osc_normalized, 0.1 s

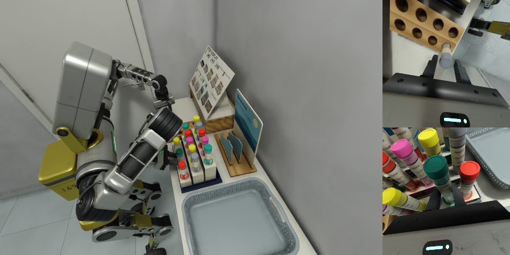R 339 -57 122, 80 -24 -54, -29 -96 0, 28. L 373 252 159, 0 0 -100, -100 -2 0, 40. Base. Camera 257 -520 791, 23 67 -70, 92 -39 -8

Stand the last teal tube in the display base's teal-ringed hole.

[0.003, -0.002, -0.049, 0.000, 0.000, 0.000, 1.00, -0.001, 0.000, -0.034, 0.000, 0.000, 0.000, 0.27, 0.000, 0.000, 0.000]
